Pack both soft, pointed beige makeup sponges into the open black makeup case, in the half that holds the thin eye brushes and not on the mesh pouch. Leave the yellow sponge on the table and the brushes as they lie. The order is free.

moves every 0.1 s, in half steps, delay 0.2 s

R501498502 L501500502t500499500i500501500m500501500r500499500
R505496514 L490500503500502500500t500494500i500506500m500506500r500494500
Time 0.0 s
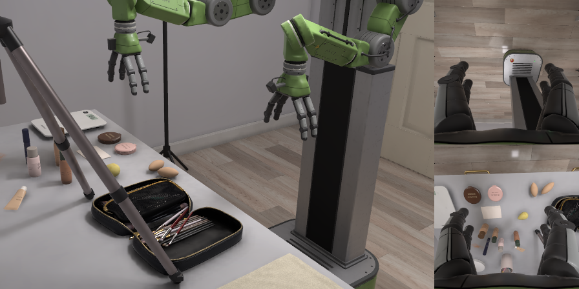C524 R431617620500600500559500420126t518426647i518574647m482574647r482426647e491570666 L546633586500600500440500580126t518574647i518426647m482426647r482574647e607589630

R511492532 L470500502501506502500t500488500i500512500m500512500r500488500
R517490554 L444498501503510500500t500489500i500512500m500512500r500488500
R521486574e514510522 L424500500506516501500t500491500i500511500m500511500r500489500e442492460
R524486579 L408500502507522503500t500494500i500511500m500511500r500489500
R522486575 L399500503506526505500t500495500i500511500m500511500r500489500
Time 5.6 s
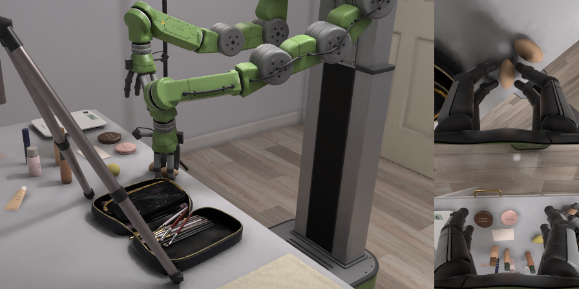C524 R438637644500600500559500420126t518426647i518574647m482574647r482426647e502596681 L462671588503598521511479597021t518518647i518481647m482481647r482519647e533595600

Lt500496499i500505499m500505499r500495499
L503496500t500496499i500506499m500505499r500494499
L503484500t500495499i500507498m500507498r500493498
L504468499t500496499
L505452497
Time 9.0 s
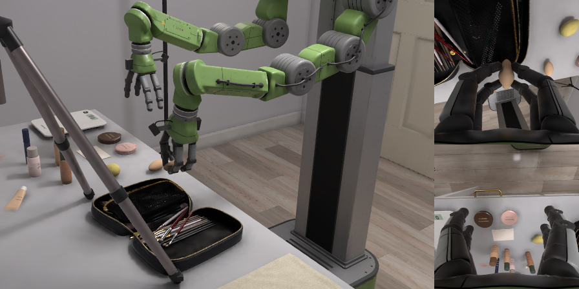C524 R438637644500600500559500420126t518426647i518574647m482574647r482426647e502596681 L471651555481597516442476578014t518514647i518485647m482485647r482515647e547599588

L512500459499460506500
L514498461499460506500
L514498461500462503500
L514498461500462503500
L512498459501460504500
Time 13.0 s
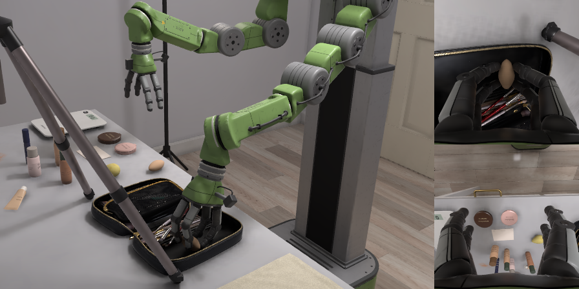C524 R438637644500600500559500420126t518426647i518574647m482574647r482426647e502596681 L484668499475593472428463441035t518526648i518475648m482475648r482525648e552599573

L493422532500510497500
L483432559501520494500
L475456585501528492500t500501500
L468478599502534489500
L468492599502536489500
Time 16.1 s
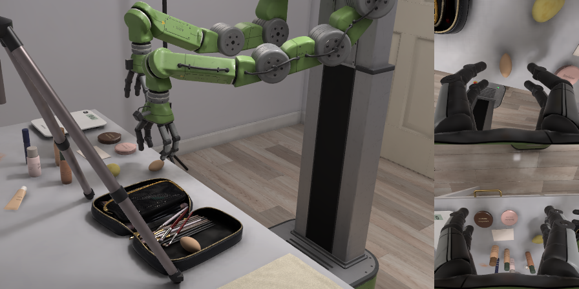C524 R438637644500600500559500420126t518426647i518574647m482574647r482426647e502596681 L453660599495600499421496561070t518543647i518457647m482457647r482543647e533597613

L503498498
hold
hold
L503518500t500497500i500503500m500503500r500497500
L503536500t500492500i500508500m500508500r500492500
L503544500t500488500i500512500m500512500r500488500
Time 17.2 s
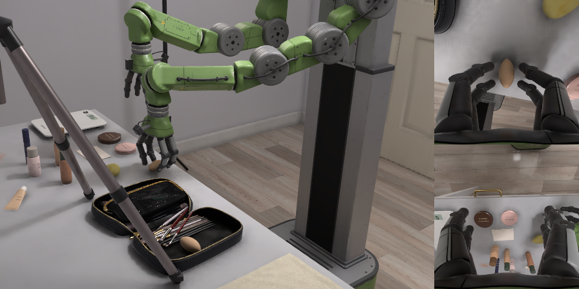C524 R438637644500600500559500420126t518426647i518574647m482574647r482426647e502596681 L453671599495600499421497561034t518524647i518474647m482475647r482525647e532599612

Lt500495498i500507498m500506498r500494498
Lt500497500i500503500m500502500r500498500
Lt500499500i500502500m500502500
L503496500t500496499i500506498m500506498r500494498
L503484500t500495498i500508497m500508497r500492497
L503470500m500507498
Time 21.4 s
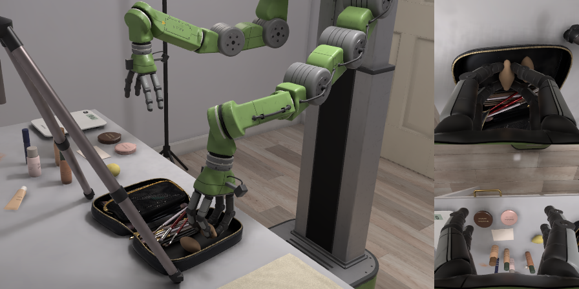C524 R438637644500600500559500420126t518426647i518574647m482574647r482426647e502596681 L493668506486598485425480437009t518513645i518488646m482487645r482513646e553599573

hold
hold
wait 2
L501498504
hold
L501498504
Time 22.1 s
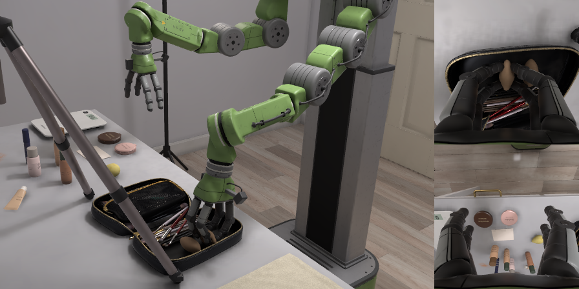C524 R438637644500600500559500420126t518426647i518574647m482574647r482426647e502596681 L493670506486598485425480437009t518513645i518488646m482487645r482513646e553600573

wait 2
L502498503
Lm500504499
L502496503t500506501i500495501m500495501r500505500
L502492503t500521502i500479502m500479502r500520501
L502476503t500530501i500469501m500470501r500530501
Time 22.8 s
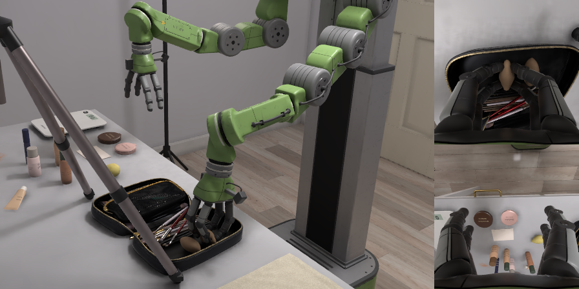C524 R438637644500600500559500420126t518426647i518574647m482574647r482426647e502596681 L493670506486598485425479437012t518514646i518487646m482486646r482514646e553600573

L501458502t500525500i500473500m500473500r500527500
L501436502
L506420505r500507499
L513410515
L524410527
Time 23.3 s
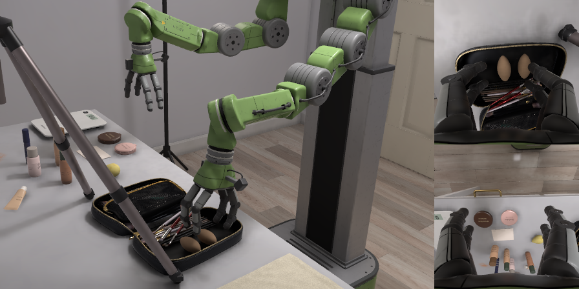C524 R438637644500600500559500420126t518426647i518574647m482574647r482426647e502596681 L493658507486598484425479437074t518545647i518456647m482455647r482545647e554599574

L536422540
L543434550
L546454551
L541468547
L534480537
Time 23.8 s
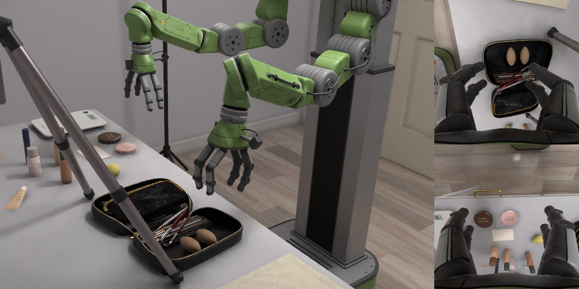C524 R438637644500600500559500420126t518426647i518574647m482574647r482426647e502596681 L502639516485598484425478438075t518545647i518455647m482454647r482545646e560603581

L524486527
L513492515
hold
hold
hold
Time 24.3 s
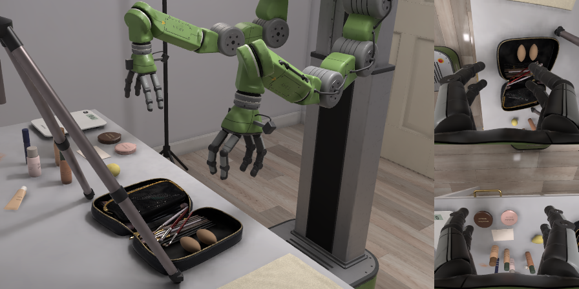C524 R438637644500600500559500420126t518426647i518574647m482574647r482426647e502596681 L507636522486598484425479437075t518545647i518455647m482454647r482545646e564605585

hold
hold
hold
hold
hold
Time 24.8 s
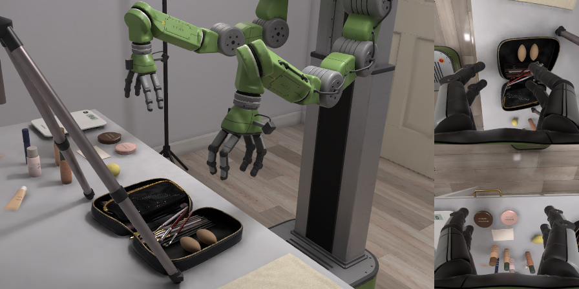C524 R438637644500600500559500420126t518426647i518574647m482574647r482426647e502596681 L507636522486598485425480437075t518545647i518455647m482454647r482545646e564605585

hold
hold
hold
hold
hold
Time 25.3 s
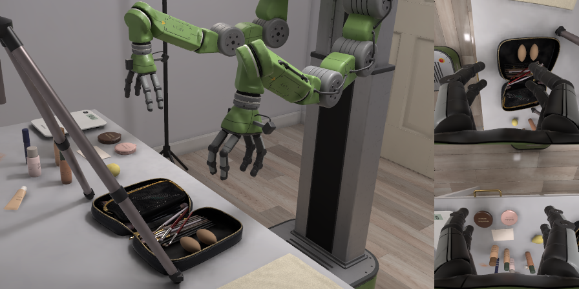C524 R438637644500600500559500420126t518426647i518574647m482574647r482426647e502596681 L507637522486598485425480437075t518545647i518455647m482454647r482545646e564605585

done
